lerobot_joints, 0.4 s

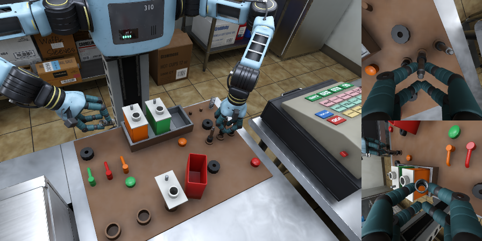R joints 83 93 -87 126 125 -61 111, 376 -219 178, 8 68 -73, 6 -73 -68, 15, tips 19 -16 131, 19 16 131, -19 7 127, -19 -7 128. L joints 98 40 -107 93 -85 78 111, 507 175 98, 0 0 -100, 50 86 0, 6, tips 19 10 130, 19 -12 131, -19 -6 128, -19 5 128. Torso joints 690. Base. Camera 862 -257 703, -55 36 -75, 46 88 9
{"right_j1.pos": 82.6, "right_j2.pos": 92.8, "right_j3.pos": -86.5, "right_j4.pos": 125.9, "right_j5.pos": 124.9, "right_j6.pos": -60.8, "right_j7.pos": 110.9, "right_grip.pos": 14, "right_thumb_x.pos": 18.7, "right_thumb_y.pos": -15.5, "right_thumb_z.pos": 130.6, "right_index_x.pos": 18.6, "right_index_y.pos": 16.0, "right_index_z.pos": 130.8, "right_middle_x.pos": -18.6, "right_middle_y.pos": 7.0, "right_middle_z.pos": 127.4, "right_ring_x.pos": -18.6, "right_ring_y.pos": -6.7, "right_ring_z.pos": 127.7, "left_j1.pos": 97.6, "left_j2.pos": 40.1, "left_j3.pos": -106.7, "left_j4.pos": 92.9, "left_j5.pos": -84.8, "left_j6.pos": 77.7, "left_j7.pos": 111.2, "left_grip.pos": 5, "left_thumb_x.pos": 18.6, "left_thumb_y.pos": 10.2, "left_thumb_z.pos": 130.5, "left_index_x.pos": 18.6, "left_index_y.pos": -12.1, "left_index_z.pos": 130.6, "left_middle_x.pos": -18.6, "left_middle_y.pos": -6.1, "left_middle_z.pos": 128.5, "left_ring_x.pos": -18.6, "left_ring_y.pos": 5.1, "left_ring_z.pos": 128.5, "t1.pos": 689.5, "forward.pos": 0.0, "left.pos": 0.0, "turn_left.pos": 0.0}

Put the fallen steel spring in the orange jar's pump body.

{"right_j1.pos": 84.8, "right_j2.pos": 88.2, "right_j3.pos": -82.3, "right_j4.pos": 131.8, "right_j5.pos": 116.5, "right_j6.pos": -60.7, "right_j7.pos": 91.0, "right_grip.pos": 1, "right_thumb_x.pos": 18.7, "right_thumb_y.pos": -12.2, "right_thumb_z.pos": 129.5, "right_index_x.pos": 18.6, "right_index_y.pos": 9.0, "right_index_z.pos": 128.8, "right_middle_x.pos": -18.6, "right_middle_y.pos": 11.0, "right_middle_z.pos": 128.8, "right_ring_x.pos": -18.6, "right_ring_y.pos": -10.5, "right_ring_z.pos": 129.0, "left_j1.pos": 97.7, "left_j2.pos": 40.1, "left_j3.pos": -106.7, "left_j4.pos": 92.9, "left_j5.pos": -84.8, "left_j6.pos": 77.7, "left_j7.pos": 111.2, "left_grip.pos": 0, "left_thumb_x.pos": 18.6, "left_thumb_y.pos": -1.8, "left_thumb_z.pos": 125.4, "left_index_x.pos": 18.6, "left_index_y.pos": 6.7, "left_index_z.pos": 121.7, "left_middle_x.pos": -18.6, "left_middle_y.pos": 5.8, "left_middle_z.pos": 122.5, "left_ring_x.pos": -18.6, "left_ring_y.pos": -6.9, "left_ring_z.pos": 122.4, "t1.pos": 689.5, "forward.pos": 0.0, "left.pos": -0.1, "turn_left.pos": 0.0}
